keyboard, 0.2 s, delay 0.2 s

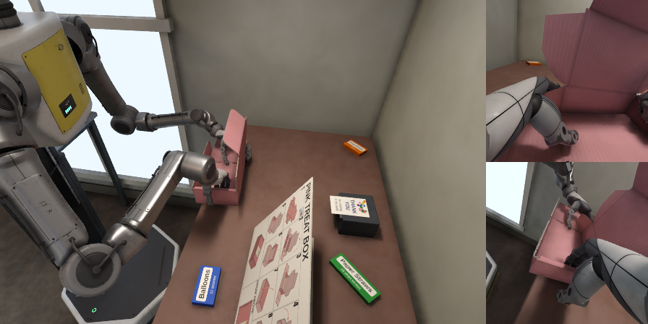R -111 721 661, -4 100 -8, 37 9 93, 46, tips 14 20 134, 25 82 136, 6 82 136, -12 85 131. L -42 745 882, 14 62 -77, -98 18 -4, 69, tips 13 -15 134, 24 -102 135, 7 -99 135, -12 -95 131. Base. Camera 1551, -1 65 76, 100 1 0

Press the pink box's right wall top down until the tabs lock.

R> a2 r3 w3 k4 e5 j2 z25 thumb 0 -2 0 index 0 2 0 middle 0 2 0 ring 0 2 0 L> z11
